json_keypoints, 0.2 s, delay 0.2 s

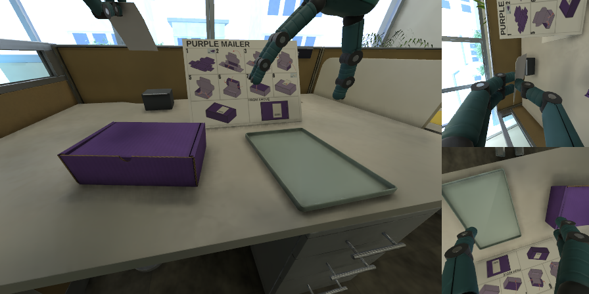R 453 -130 183, 7 18 -98, -1 98 18, 126, tips 0 -75 145, 12 74 147, -12 74 147. L 575 201 302, 90 1 -44, -44 1 -90, 0, tips 0 6 144, 12 -5 146, -12 -6 146. Base. Head 0 32. Camera 190 0 222, 85 0 -53, 0 -100 0
{"right": {"points": [445.2, -152.2, 300.8, 453.7, -202.3, 169.8, 452.6, -58.6, 196.3], "thumb": [0.0, -75.0, 145.5], "index": [11.5, 74.1, 146.5], "middle": [-11.5, 74.4, 146.6]}, "left": {"points": [467.2, 199.8, 354.3, 570.7, 201.3, 292.8, 579.4, 201.1, 310.8], "thumb": [0.0, 5.6, 144.1], "index": [11.5, -5.5, 146.4], "middle": [-11.5, -6.0, 146.0]}, "base": [0.0, 0.0, 0.000], "head": [-0.001, 0.559]}

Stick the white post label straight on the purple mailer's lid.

{"right": {"points": [445.2, -152.3, 300.7, 453.7, -202.4, 169.8, 452.6, -58.7, 196.2], "thumb": [0.0, -75.6, 144.9], "index": [11.5, 74.3, 146.2]}, "left": {"points": [457.7, 197.1, 364.3, 560.5, 197.1, 301.7, 569.5, 197.0, 319.6], "thumb": [0.0, -16.5, 130.8], "index": [11.5, 13.9, 135.6], "middle": [-11.5, 11.9, 136.2]}, "base": [-0.1, 0.0, 0.000]}
